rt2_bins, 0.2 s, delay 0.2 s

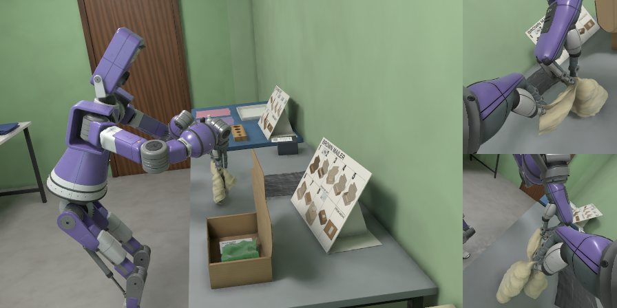R 515 -113 167, 0 2 -100, 0 100 2, 0, tips 15 40 124, 23 51 126, 5 50 126, -12 47 122. L 503 -15 166, 9 -2 -100, -98 16 -9, 0, tips 16 -43 125, 23 -56 127, 3 -48 125, -12 -47 122. Base. Camera 492 -1744 779, 5 94 -33, 99 -8 -9

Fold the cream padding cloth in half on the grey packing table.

0 126 139 118 128 128 128 255 128 128 128 128 128 128 128 128 128 128 128 128 126 139 118 128 128 128 255 128 128 128 128 128 128 128 128 128 128 128 128 128 128 128
